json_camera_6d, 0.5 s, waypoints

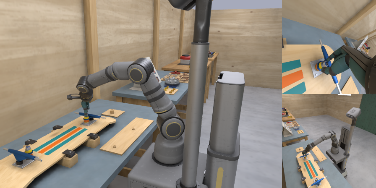R -296 106 1183, 0 96 28, -16 -28 95, 14, tips 13 21 105, 13 57 106, 5 37 55. Base. Camera 559, 1 -96 -29
{"arm": {"position": [-0.296, 0.106, 1.183], "rotation": [-0.987, 0.042, -0.155, -0.161, -0.280, 0.946], "gripper": 0.014, "thumb": [0.013, 0.021, 0.105], "index": [0.013, 0.057, 0.106], "middle": [0.005, 0.037, 0.055]}, "base": [0.000, 0.000, 0.000]}

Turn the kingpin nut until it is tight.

{"arm": {"position": [-0.296, 0.106, 1.183], "rotation": [-0.367, 0.270, -0.890, -0.930, -0.110, 0.351], "gripper": 0.013, "thumb": [0.013, 0.021, 0.105], "index": [0.013, 0.058, 0.106], "middle": [0.005, 0.036, 0.062]}, "base": [0.000, 0.000, 0.000]}
